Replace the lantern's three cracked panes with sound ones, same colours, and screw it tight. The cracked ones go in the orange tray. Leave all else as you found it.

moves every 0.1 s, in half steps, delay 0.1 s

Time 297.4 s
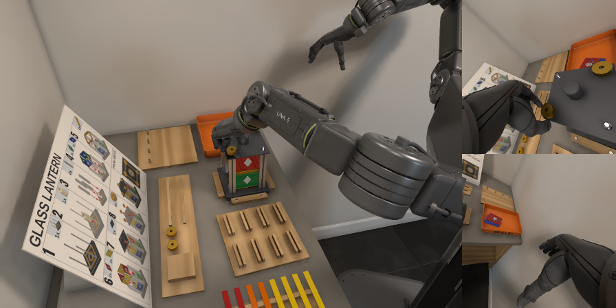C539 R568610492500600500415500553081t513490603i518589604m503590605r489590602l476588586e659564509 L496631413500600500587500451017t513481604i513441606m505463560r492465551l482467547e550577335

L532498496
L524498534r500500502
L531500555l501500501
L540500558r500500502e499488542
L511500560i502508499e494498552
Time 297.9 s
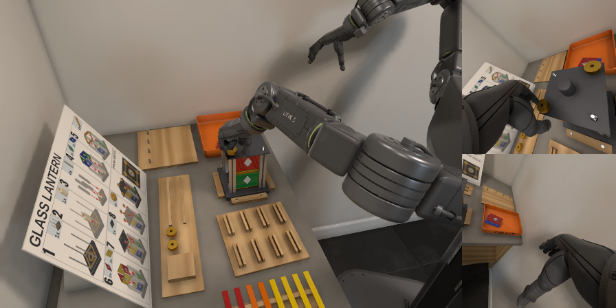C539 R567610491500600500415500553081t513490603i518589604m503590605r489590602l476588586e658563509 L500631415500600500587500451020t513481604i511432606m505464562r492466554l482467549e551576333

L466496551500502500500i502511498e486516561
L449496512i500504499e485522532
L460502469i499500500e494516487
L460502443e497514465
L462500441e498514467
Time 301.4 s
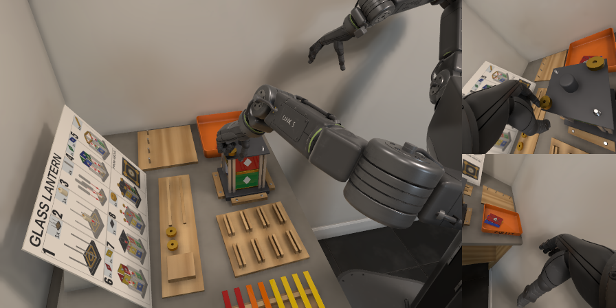C539 R568610491500600500415500553081t513490603i518589604m503590605r489590602l476588586e658563509 L499631412499600500587501451017t512480605i511437606m505464562r492466555l482467550e551577331

L511498560i502509499
L464498550i502512499
L449498510i500504500
L460502469i500501500e496512489
L463500445i499499500
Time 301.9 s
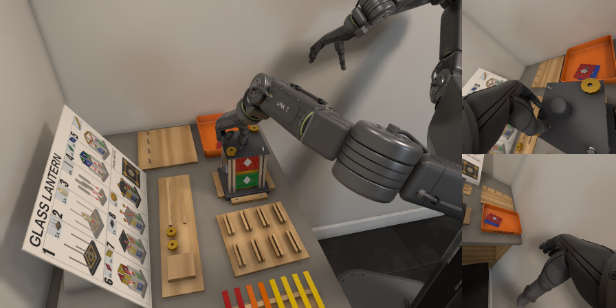C539 R568610492500600499415500553081t513490603i518589604m503590605r489590602l476588586e659563509 L497631422500600500587500450015t512480604i513442605m505464562r492466555l482467550e549577342

L455498445i500499500
L457500459t493498500
Lt492491499
Lt494489499
Lt498497499
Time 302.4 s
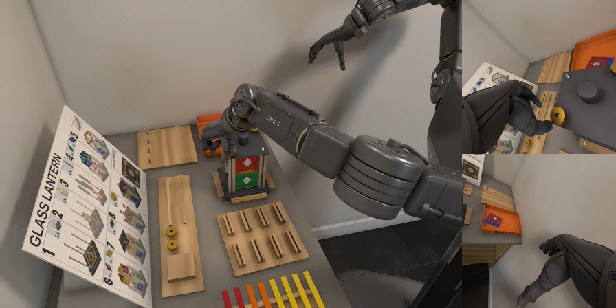C539 R568610491500600500415500553081t513490603i518589604m503590605r489590602l476588586e658563509 L489632413500600500587500450017t513482605i513441605m505464562r492466555l482467550e548580337

Lt500499500
Lt502501500
hold
hold
hold
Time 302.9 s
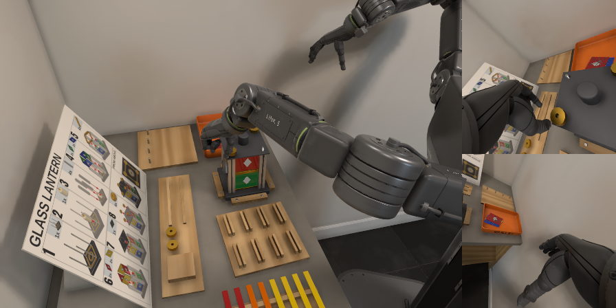C539 R568610492500600500415500553081t513490603i518589604m503590605r489590602l476588586e659564509 L490631414500600500587500450015t513480604i513441605m505464562r492466555l482467550e548580337

hold
hold
hold
L539498477
L570498462
L568498484e517476467
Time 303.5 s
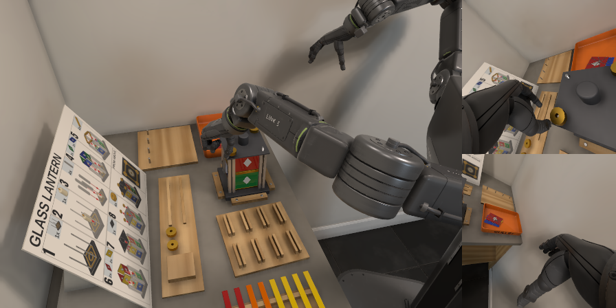C539 R568610492500600500415500553081t513490603i518589604m503590605r489590602l476588586e659564509 L491632413500600500587500450015t513480604i513441605m505464562r492466555l482467550e549579336

L546498525
L538500551
L542500558
L509500560i502509499
L464496552i502512499
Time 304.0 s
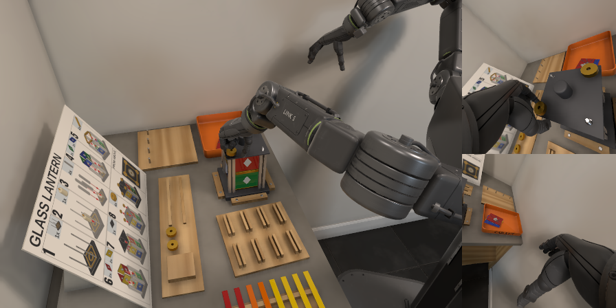C539 R567610491500600500415500553081t513490603i518589604m503590605r489590602l476588586e658563509 L501632416500600500587500451020t513480604i511432606m505464562r492466555l482467550e551575335

L449498510i500504499e488518533
L462502468i500501500
L463502445i500499500
L462498441
L497498438t493498500
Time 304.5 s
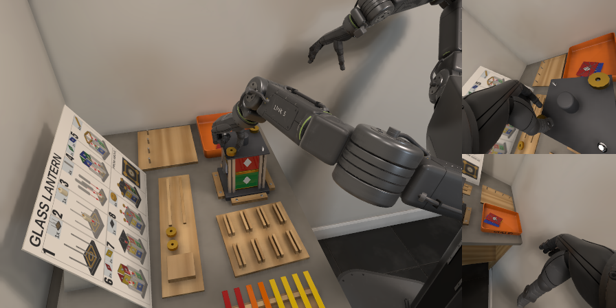C539 R568610492500600499415500553081t513490603i518589604m503590605r489590602l476588586e659563509 L495632419500600500587500450017t521482605i513442605m505464562r492466555l482467550e549578339

L538500441
L551502483t494493499e513482470
L541500529t498498500e504484518
L541498554
L544498557i500501500
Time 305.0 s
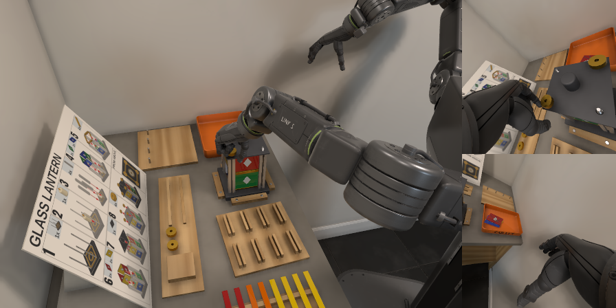C539 R568610491500600500415500553081t513490603i518589604m503590605r489590602l476588586e658563509 L499632411499600500587501451016t512480604i512440605m505464562r492466555l482467550e551576332

L510498558i502508500
L464496550t501500500i502511500
L449498510i501504500
L460502469i500501500e496512489
L463502445i499499500
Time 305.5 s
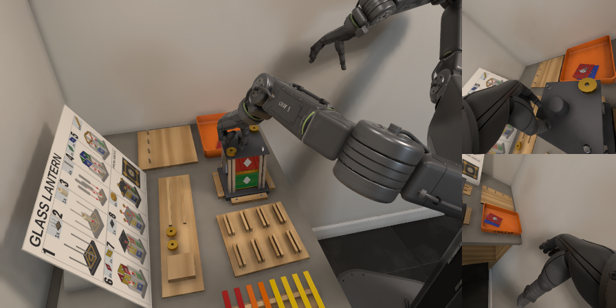C539 R569610492500600500415500553081t513490603i518589604m503590605r489590602l476588586e659563509 L498631422500600500587500450015t512480605i513442606m505464562r492466555l482467550e549578342

L462498441
L497498438t493499500
L538500441t489492499
L551502481t493492499e515482468
L542500526t498498500e504484518
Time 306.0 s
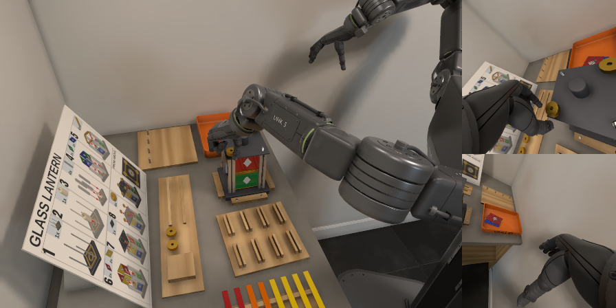C539 R568610491500600500415500553081t513490603i518589604m503590605r489590602l476588586e658563509 L495632411500600500587500450017t514482605i513441606m505464562r492466555l482467550e550578332

L542496551
L544498557
L511498560i502508499
L464496552i502512499
L449498510i501504499
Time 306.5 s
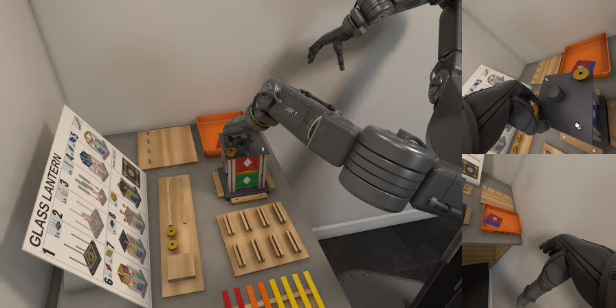C539 R568610492500600500415500553081t513490603i518589604m503590605r489590602l476588586e659564509 L502632419500600500587500450017t512480605i512438606m505464562r492466555l482467550e550575337

L460502469i500501500e496512489
L463502445
L462498441i499499500
L497500438t493498499
L538502441t492491499
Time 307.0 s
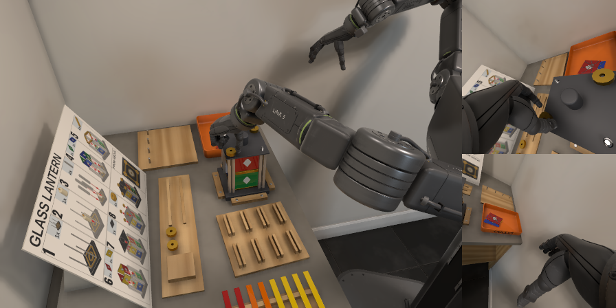C539 R569610492500600499415500553081t513490603i518589604m503590605r489590602l476588586e659563509 L494631417500600500587500450023t521488606i513441605m505464562r492466555l482467550e549579338

L551500481t495493498
L542498526t498498499e503484516
L543496553t499500500e499484540
L544498557t501501500i501501500e499484542
L511500560i502509500e492500553
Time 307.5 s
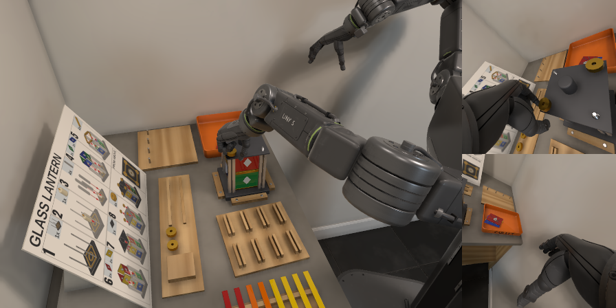C539 R568610491500600500415500553081t513490603i518589604m503590605r489590602l476588586e658563509 L499632413499600500587501451019t511480604i511433606m505464562r492466555l482467550e550576333

L462498550t501500500i502512499e485520564
L447498511i500504500e487524532
L460502469i499500500e494516487
L465500444e497512465
L462498441i500499500e498512467
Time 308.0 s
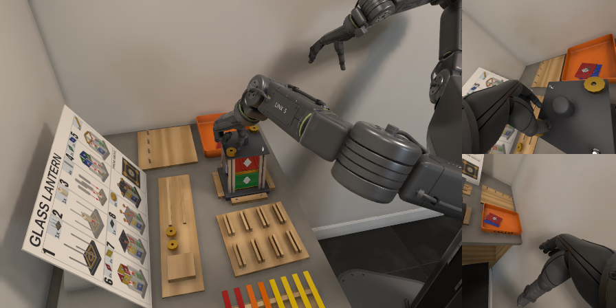C539 R568610492500600499415500553081t513490603i518589604m503590605r489590602l476588586e659563509 L496632421500600500587500450015t514480604i513442605m505464562r492466555l482467550e549578341

L496500436t493499501e507502451
L537502439t488493500e517488437
L550502479t491491499e514484466
L540498527t497497499e503488516
L543496553t500500499
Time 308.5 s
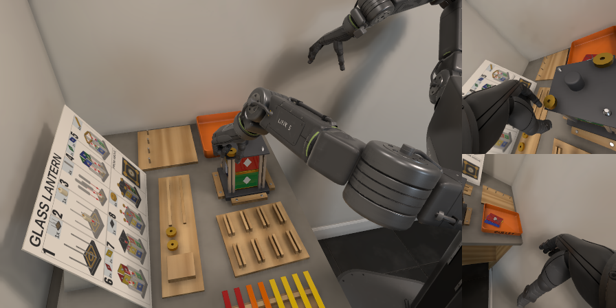C539 R567610491500600500415500553081t513490603i518589604m503590605r489590602l476588586e658563509 L497632410500600500587501451016t512481605i513441606m505464562r492466555l482467550e551577330

L544498557
L512498563t501501500i501505499
L466498555i502512499
L449498512
L462502466i500501500e496512487
